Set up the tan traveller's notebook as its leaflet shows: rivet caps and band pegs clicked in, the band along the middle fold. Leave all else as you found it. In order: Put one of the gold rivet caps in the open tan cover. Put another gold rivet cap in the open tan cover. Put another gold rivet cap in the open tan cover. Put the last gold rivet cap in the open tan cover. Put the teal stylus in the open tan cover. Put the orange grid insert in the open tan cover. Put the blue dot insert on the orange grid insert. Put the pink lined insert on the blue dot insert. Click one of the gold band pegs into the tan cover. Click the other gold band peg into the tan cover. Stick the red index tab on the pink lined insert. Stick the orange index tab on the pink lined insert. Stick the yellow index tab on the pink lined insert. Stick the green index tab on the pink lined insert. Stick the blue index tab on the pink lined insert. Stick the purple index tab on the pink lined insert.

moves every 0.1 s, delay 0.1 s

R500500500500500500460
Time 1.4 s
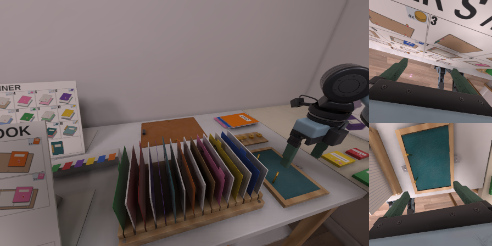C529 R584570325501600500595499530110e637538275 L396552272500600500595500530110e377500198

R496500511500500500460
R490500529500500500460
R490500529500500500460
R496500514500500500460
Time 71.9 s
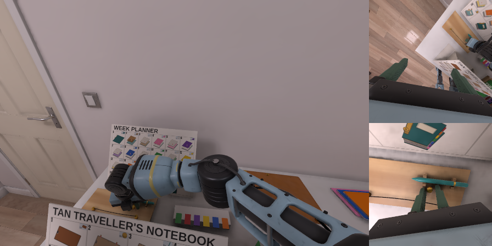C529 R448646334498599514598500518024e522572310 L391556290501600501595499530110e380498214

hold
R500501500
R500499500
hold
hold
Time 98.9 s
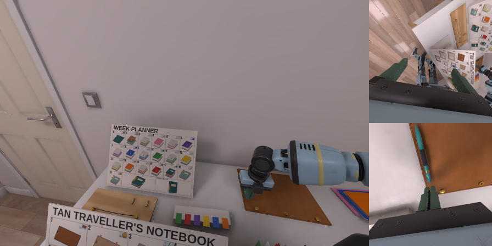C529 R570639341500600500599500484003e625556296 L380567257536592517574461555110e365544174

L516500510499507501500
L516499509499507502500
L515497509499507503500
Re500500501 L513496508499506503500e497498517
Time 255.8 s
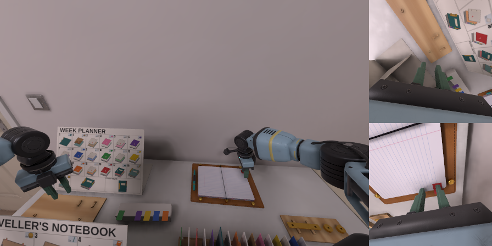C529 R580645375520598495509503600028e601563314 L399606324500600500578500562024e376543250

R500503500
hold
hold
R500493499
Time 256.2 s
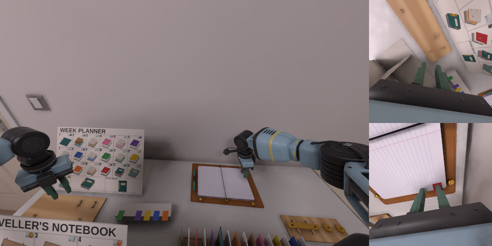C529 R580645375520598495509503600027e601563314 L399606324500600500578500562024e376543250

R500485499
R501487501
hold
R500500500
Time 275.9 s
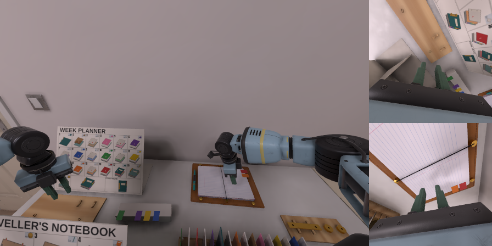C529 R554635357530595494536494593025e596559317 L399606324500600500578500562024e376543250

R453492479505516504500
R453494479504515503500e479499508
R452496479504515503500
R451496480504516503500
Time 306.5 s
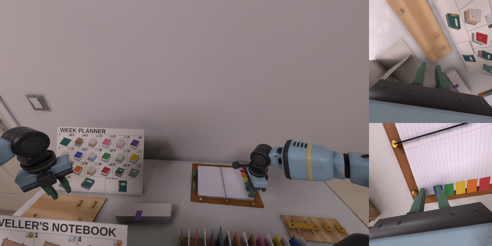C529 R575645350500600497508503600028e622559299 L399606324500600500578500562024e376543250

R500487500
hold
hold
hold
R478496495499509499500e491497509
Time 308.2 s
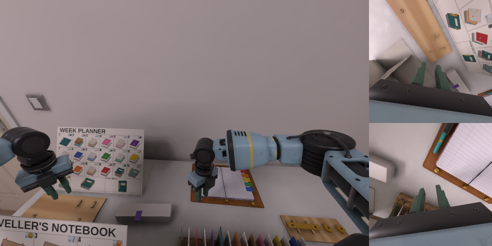C529 R513630334500599486585507552028e582558321 L399606323500600500578500562024e376543250

R450500487498516498500e455504507
R451503486499514498500e455505504
R450503486499513498500e454506501
R450502486499512498500e452505498
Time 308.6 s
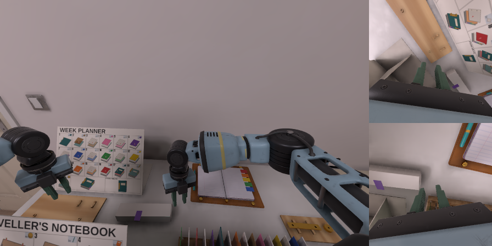C529 R491631328500599483596505529028e561560323 L399606324500600500578500562024e376543250

R450503486498513498500e452506495
R450502487498513498500e452505491
R451504486499512498500e452506488
R459508488500510499500e460508487
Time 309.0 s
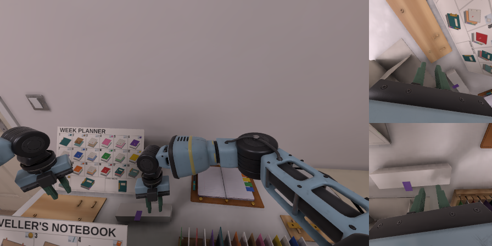C529 R468632322500598480600502509028e539563319 L399606324500600500578500562024e376543250

R470512492500508499500e470509488
R484508497
R495504499500501500500
hold
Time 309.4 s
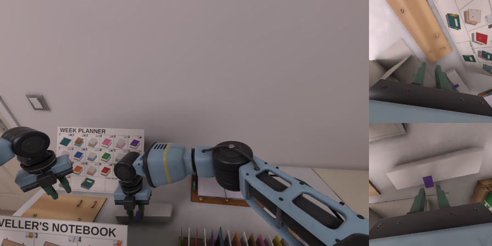C529 R457635319500598479600500500028e531565316 L399606324500600500578500562024e376543250

hold
hold
R500504499
R501508498
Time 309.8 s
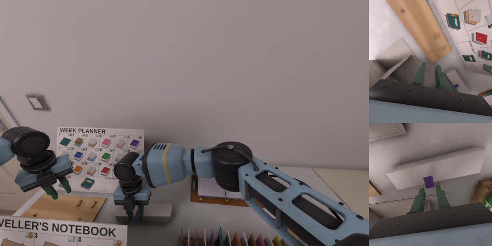C529 R457636319500598479600500500028e531566316 L399606324500600500578500562024e376543250

R501508499
R500505500
hold
R500501500
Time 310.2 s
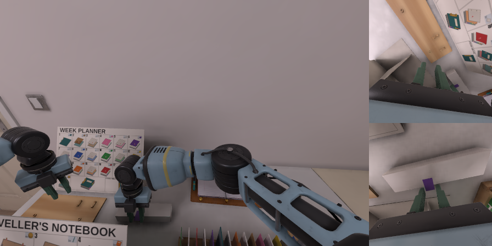C529 R457639318500598479600500500028e531567315 L399606324500600500578500562024e376543250

hold
hold
R500500500500499500492
hold
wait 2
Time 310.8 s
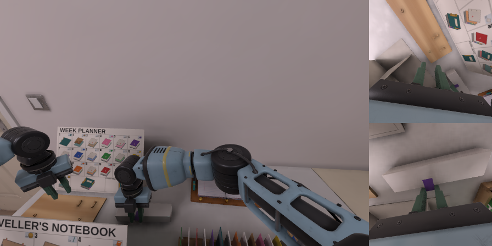C529 R457639319500598480600500501022e531567315 L399606324500600500578500562024e376543250

hold
R500496500
R503491500500499500500
R517486504500493500500
R534484508500487500500
R547488511501482499500e538487514
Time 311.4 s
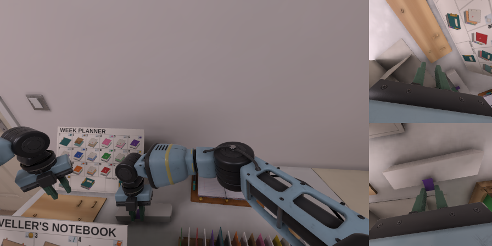C529 R461635319501598480600500505022e534565317 L399606324500600500578500562024e376543250

R553494512501478499500e542487512
R554496513501477499500e543490510
R555497513501477499500e543492507
R555498514500477498500e543492504
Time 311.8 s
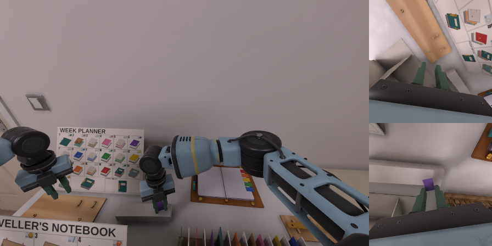C529 R482631324508598483593499536022e552560323 L399606324500600500578500562024e376543250

R554499514500476498500e541493501
R555503514499475498500e540495498
R554503514499475497500e538495496
R554505514499475497500e536495495
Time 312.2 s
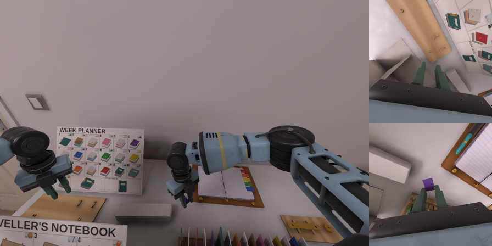C529 R507631330515598487574497567022e571557323 L399606324500600500578500562024e376543250

R554506514498476497500e536496493
R554505514498480497500e538496490
R553505512499484498500e537496488
R555506512499486498500e537497486
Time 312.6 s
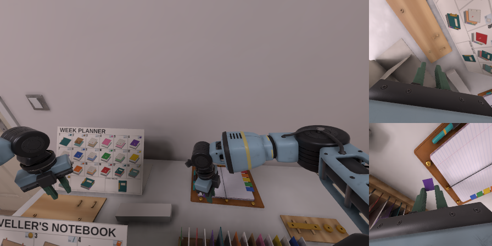C529 R531633337523597492546497589022e588555320 L399606324500600500578500562024e376543250

R554505512498487498500e535498485
R554506511498488498500e534498483
R554506511499488498500e531498482
R554505512499488498500
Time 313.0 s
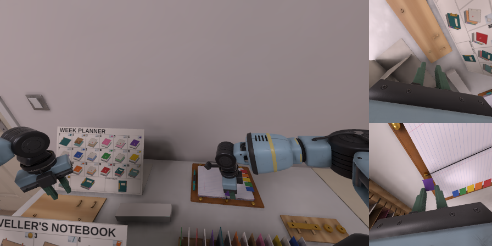C529 R558636342527596495525498597022e608554311 L399606324500600500578500562024e376543250

R552506511498489498500
R542511509499491498500
R530515507500493498500
R516511503
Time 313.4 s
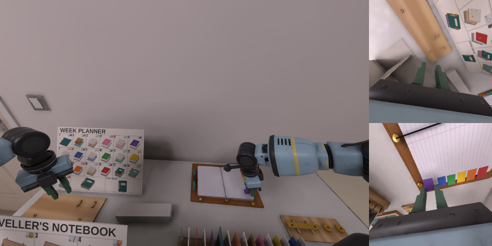C529 R579640347531595497509500600022e616555305 L399606324500600500578500562024e376543250

R505503501
R500499500500500500500
hold
hold
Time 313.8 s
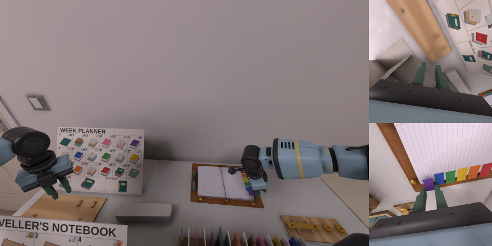C529 R581642347531595498508500600022e617556304 L399606324500600500578500562024e376543250

hold
R499504501
R499507501
R500506500
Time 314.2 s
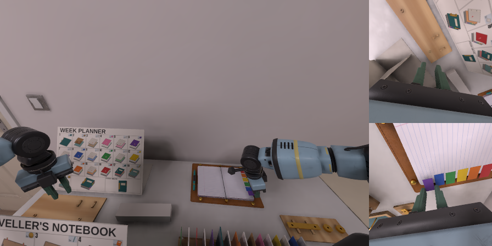C529 R581643348531595498508500600022e617556305 L399606324500600500578500562024e376543250

R500503500500501500500
hold
hold
R500500500500500500506
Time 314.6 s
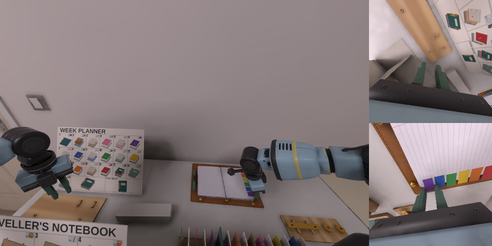C529 R581644348531595497508500600022e616557305 L399606324500600500578500562024e376543250

hold
hold
hold
R499500499
R496498496
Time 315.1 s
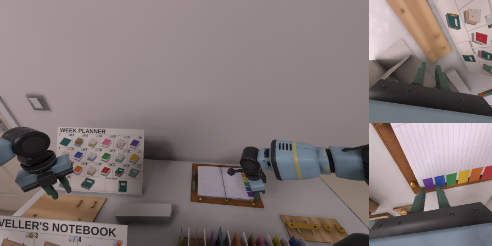C529 R581644347531595497508500600028e616557305 L399606324500600500578500562024e376543250

R493497492500500501500
R490498490499500506500
R490500491497500511500
R493502494498500508500
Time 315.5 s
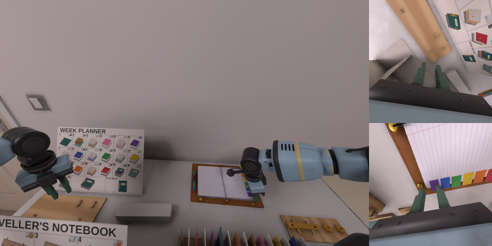C529 R578643344526597496508502600028e617556304 L399606324500600500578500562024e376543250

R498503498499500503500e501498500
R499504500
R499505501
R500504500
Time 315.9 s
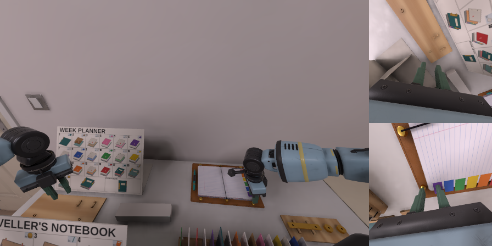C529 R577644343521598495508504600027e619556303 L399606324500600500578500562024e376543250

hold
hold
hold
R501494499
R501486499
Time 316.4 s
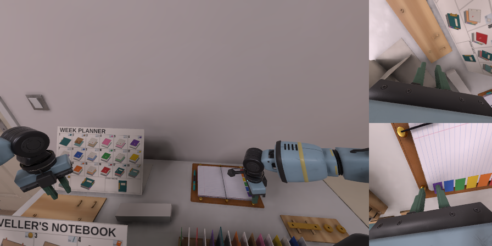C529 R577644343521598495508503600027e619556303 L399606324500600500578500562024e376543250

R500487500
hold
hold
hold
